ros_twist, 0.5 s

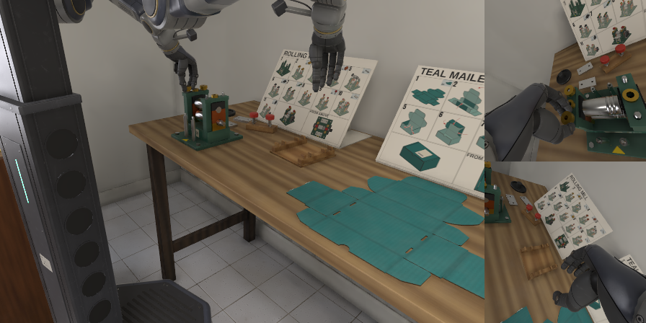R 374 -373 247, 0 0 -100, 94 35 0, 44, tips 15 17 124, 22 76 126, 4 76 126, -13 76 121, -27 78 109. L 408 104 175, -1 0 -100, -98 -18 1, 18, tips 15 -31 124, 24 -63 125, 6 -64 124, -10 -43 56, -22 -42 51. Base. Camera -405 -717 411, 74 54 -41, 59 -81 0

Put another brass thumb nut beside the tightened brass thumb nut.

right_twist: {linear: {x: 0.000, y: 0.001, z: 0.000}, angular: {x: 0.00, y: 0.00, z: 0.00}}
right_gripper: {position: 0.044}
right_thumb: {thumb_x: 0.000, thumb_y: 0.000, thumb_z: 0.000}
right_index: {index_x: 0.000, index_y: 0.000, index_z: 0.000}
right_middle: {middle_x: 0.000, middle_y: 0.000, middle_z: 0.000}
right_ring: {ring_x: 0.000, ring_y: 0.000, ring_z: 0.000}
right_little: {little_x: 0.000, little_y: 0.000, little_z: 0.000}
left_twist: {linear: {x: 0.000, y: 0.001, z: -0.002}, angular: {x: 0.00, y: -0.02, z: -1.53}}
left_gripper: {position: 0.002}
left_thumb: {thumb_x: 0.000, thumb_y: 0.000, thumb_z: 0.000}
left_index: {index_x: 0.000, index_y: 0.000, index_z: 0.000}
left_middle: {middle_x: 0.000, middle_y: 0.000, middle_z: 0.000}
left_ring: {ring_x: 0.000, ring_y: 0.000, ring_z: 0.000}
left_little: {little_x: 0.000, little_y: 0.000, little_z: 0.000}
cmd_vel: {linear: {x: 0.000, y: 0.000}, angular: {z: 0.000}}
